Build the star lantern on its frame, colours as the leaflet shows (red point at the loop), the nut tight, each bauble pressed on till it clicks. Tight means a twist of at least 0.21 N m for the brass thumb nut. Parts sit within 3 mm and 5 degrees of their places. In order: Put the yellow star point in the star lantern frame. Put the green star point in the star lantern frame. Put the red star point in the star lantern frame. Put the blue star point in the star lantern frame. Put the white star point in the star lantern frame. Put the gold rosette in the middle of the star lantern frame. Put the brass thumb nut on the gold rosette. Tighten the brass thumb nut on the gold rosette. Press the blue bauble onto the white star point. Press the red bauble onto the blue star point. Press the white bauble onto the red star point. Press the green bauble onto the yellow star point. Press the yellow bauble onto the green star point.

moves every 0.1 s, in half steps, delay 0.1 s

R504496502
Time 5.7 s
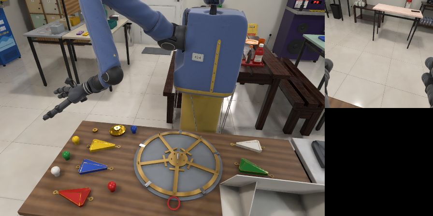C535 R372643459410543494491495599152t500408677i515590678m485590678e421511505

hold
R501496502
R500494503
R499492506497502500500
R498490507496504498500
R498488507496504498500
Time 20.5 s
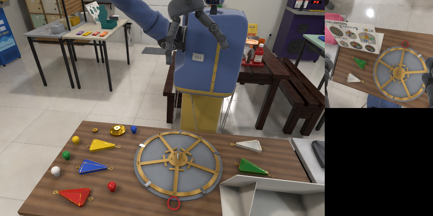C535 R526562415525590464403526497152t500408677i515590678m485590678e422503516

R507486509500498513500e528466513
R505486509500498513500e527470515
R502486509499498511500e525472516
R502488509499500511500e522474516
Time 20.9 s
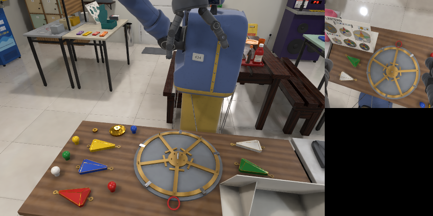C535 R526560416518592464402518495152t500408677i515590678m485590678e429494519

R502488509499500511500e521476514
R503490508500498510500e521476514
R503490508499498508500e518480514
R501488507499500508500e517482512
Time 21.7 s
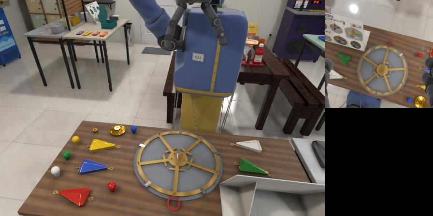C535 R525556419507593463400505493152t500408677i515590678m485590678e439484525

R502492506499500506500
R502494503
R502494503500500503500
hold
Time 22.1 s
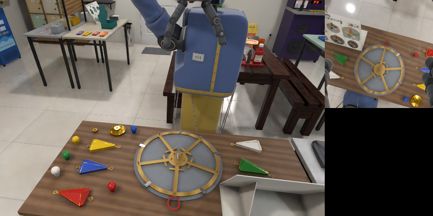C535 R525555419503593463400501493152t500408677i515590678m485590678e441482526

Re504496505
hold
hold
hold
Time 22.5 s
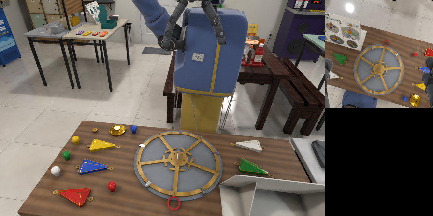C535 R524554420503593463400500493152t500408677i515590678m485590678e443481527

hold
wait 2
R504498505
hold
hold
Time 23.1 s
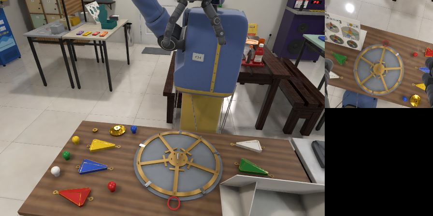C535 R524555420503593463400500493152t500408677i515590678m485590678e442481527

hold
B496498500
B486494500
B472488500
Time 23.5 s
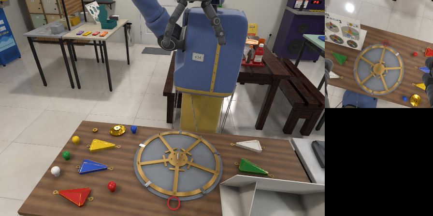C535 R524555420503593463400500493152t500408677i515590678m485590678e442481528

B460482500
B452479501
B449477500
B450477500
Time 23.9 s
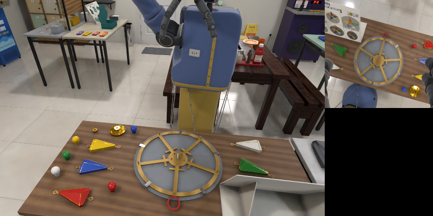C535 R521554439503593463400500493152t500408677i515590678m485590678e439481546

B454480500
B463484500
B475489500
hold
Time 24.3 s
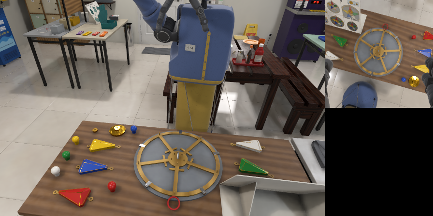C535 R518554460503593463400500493152t500408677i515590678m485590678e436481565

hold
hold
hold
hold
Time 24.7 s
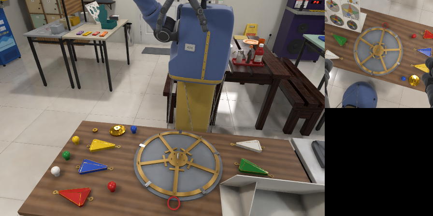C535 R518555460503593463400500493152t500408677i515590678m485590678e436481568

hold
hold
hold
hold
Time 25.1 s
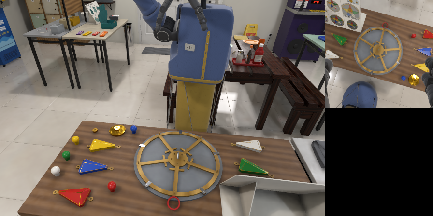C535 R517554462503593463400500493152t500408677i515590678m485590678e435481569

hold
R492512503500506500500t500504500i500496500m500496500
R478532502500512497500t500512500i500488500m500488500
R458560498501520494500
